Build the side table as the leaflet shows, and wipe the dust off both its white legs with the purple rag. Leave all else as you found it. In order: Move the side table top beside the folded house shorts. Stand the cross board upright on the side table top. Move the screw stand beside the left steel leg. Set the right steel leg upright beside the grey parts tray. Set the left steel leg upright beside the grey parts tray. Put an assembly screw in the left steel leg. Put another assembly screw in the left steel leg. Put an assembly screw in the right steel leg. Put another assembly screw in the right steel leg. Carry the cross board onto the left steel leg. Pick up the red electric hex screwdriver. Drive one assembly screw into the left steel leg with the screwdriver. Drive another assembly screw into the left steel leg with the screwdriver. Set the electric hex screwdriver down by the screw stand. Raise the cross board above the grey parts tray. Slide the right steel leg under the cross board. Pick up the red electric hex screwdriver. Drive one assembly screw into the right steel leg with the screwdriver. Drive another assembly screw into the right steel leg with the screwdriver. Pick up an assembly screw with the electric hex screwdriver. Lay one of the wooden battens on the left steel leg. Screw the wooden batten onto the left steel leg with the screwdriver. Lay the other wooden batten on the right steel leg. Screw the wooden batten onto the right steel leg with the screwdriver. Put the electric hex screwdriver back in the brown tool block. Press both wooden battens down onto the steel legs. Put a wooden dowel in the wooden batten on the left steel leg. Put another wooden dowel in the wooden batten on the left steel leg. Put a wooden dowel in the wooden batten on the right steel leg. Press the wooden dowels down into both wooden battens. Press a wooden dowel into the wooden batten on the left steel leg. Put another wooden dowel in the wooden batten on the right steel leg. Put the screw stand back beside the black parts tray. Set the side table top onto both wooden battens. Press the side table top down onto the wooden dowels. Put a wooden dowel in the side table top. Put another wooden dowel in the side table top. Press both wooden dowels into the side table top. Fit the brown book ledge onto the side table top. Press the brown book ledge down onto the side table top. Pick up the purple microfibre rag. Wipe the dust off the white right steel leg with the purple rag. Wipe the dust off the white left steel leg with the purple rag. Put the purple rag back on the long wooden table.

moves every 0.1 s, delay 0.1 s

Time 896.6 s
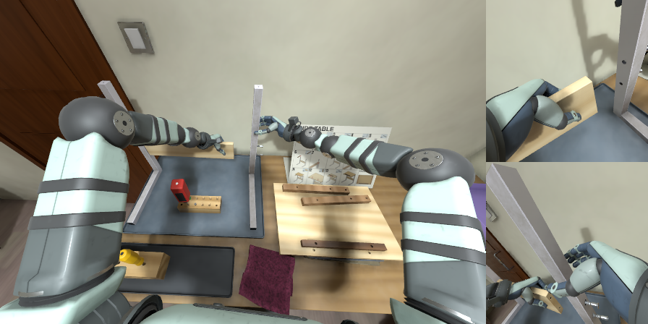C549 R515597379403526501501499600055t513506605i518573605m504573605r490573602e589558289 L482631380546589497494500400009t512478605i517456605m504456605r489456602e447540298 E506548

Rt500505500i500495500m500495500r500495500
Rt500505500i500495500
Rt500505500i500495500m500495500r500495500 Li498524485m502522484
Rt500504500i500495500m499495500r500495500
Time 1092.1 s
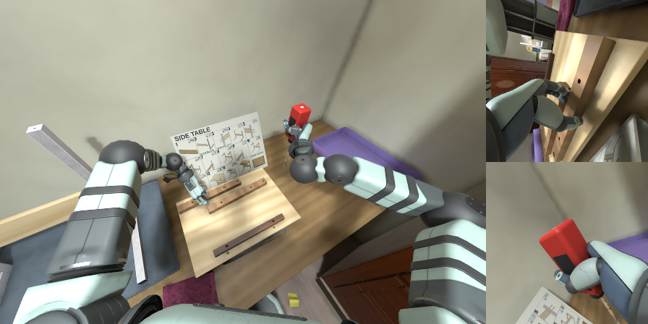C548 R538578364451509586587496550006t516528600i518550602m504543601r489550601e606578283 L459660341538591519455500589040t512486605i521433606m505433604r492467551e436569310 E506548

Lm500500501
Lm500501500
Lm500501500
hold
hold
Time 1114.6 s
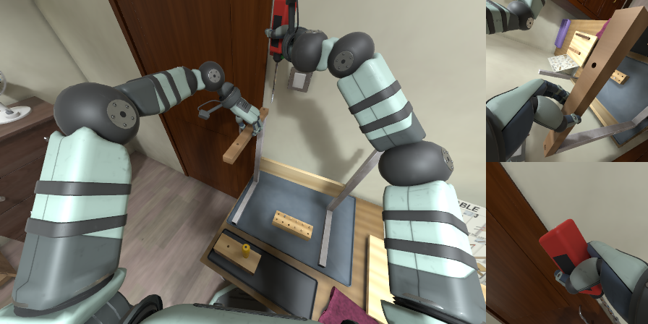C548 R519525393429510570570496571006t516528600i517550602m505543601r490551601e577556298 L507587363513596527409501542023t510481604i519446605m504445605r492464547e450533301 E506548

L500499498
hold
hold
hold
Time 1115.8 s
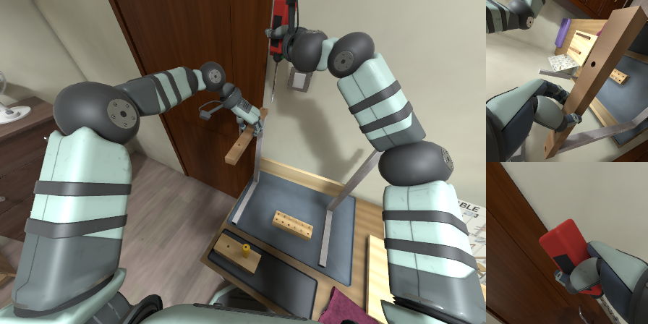C548 R519525393429510570570496571006t516528600i517550602m505543601r490551601e577556298 L508587362513596527409501541023t512481604i519445605m504445605r492464547e451533300 E506548

hold
L499500498
hold
hold
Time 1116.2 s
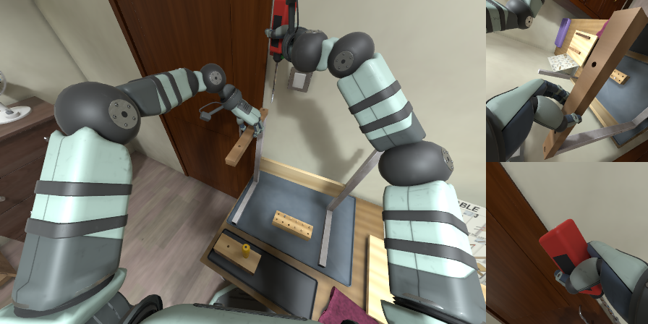C548 R519525393429510570570496571006t516528600i517550602m505543601r490551601e577556298 L508588362513596527409501541023t512481604i519445605m504445605r492464547e451533301 E506548

L500499497
hold
hold
R499499498
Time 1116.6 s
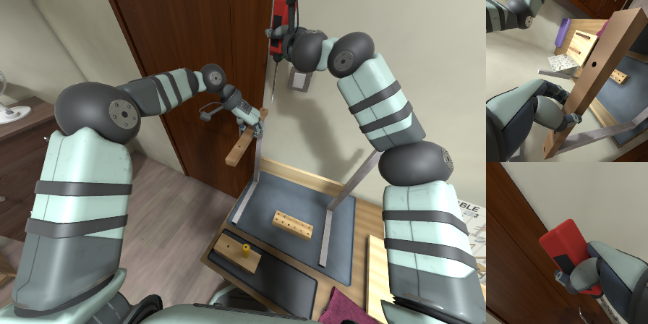C548 R519525393429510570570496571006t516528600i517550602m505543601r490551601e577556298 L508588362513596527409501541023t512481604i519445605m504445605r492464547e451533300 E506548

R498501500
R495503504
R493506507
R491508508499500499500t505535480i499479491m499496498r501495499
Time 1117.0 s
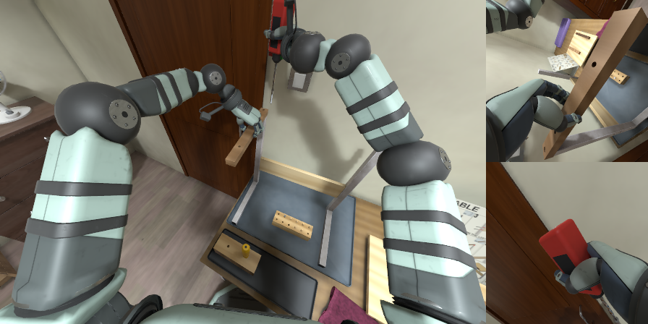C548 R518526395429510570570496571006t516528600i517550602m505543601r490551601e575556299 L508588362513596527409501541023t512481604i519445605m504445605r492464547e451533301 E506548

R491508508
R493507506
R494507504m500497499
R496506501
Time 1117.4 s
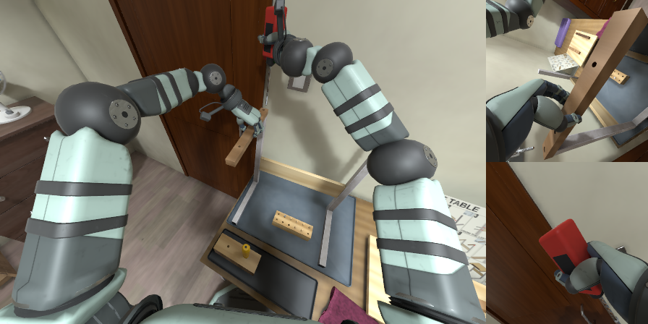C548 R515530398429511570570496571006t517528600i518550602m504543601r490551601e572557299 L508588362513596527409501541023t512481604i519445605m504445605r492464547e451533300 E506548

R498506499
R499503498
R500501498
hold
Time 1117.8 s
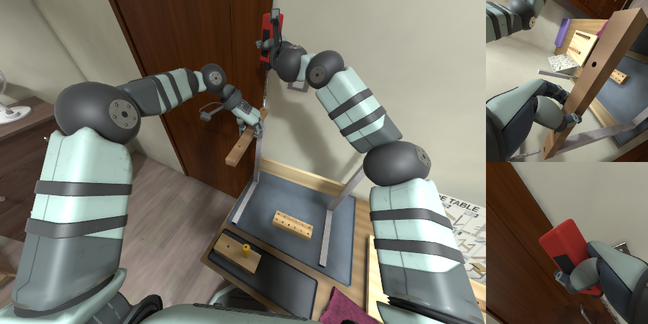C548 R514533400429510570570496571006t517528600i518550602m504543601r490551601e572558300 L508588362513596527409501541023t512481604i519445605m504445605r492464547e451533300 E506548

hold
hold
R500498497
hold
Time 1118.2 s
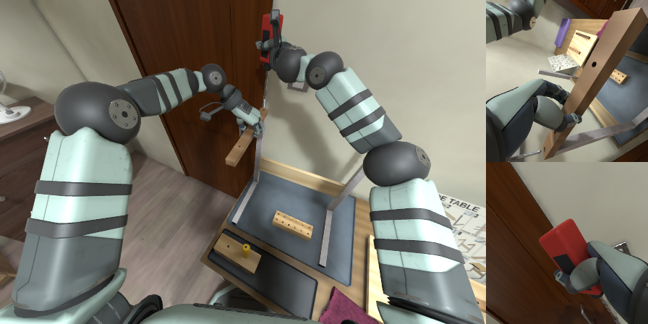C548 R514533400429510570570496571006t517528600i518550602m504543601r490551601e572558300 L508588362513596527409501541023t512481604i519445605m504445605r492464547e451533300 E506548

hold
hold
hold
hold
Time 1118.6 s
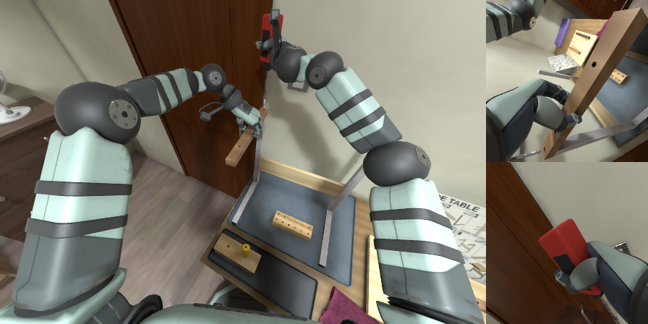C548 R513533400429510570570496571006t517528600i518550602m504543601r490551601e572558300 L508588362513596527409501541023t512481604i519445605m504445605r492464547e451533300 E506548

R498498498
hold
hold
hold
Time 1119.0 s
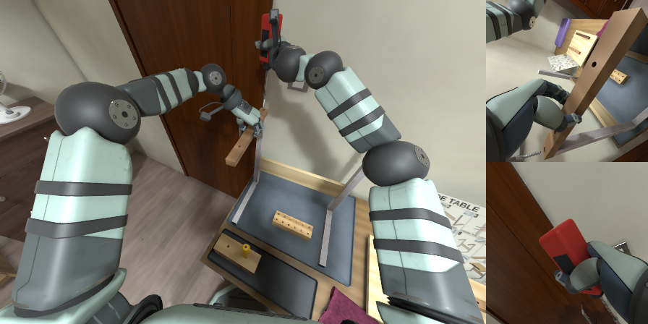C548 R513533400429510570570496571006t517528600i518550602m504543601r490551601e571558300 L508588362513596527409501541023t512481604i519445605m504445605r492464547e451533300 E506548

hold
hold
R500499497
R500500497i498478490m500496497
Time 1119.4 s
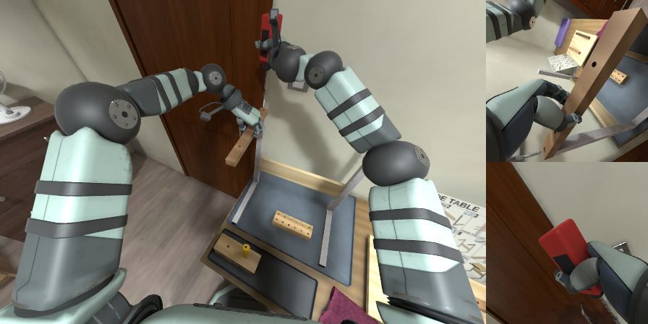C548 R513533400429510570570496571006t517528600i518550602m504543601r490551601e571558300 L508588362513596527409501541023t512481604i519445605m504445605r492464547e451533300 E506548

R500501497
R500502497
R501503497
R501504497m501497499
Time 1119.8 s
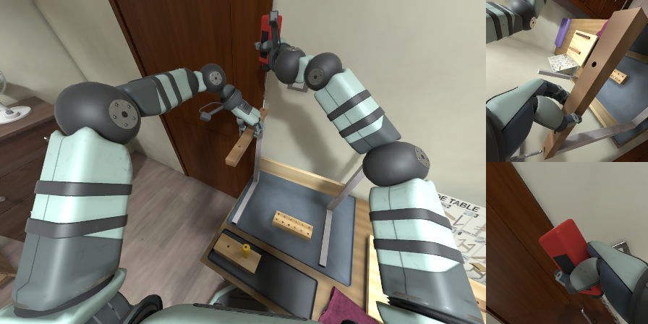C548 R513534399429510570570496571006t517528600i518550602m503543600r490551601e572559300 L508588362513596527409501541023t512481604i519445605m504445605r492464547e451533300 E506548

R500504497
R500504498
R500505498
R500506497
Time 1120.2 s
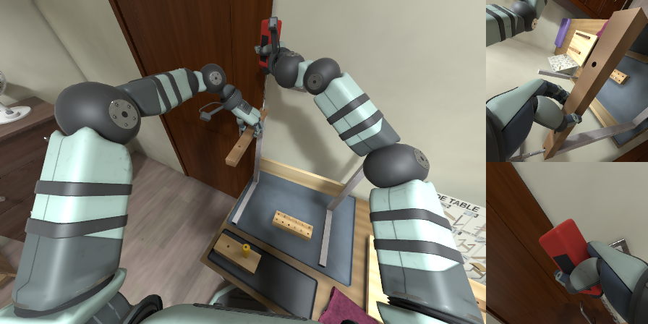C548 R513536399429510570570496571006t517528600i518550602m504543601r490551602e573561300 L508588362513596527409501541023t512481604i519445605m504445605r492464547e451533300 E506548

R500506497
R500505498
R500505498
hold
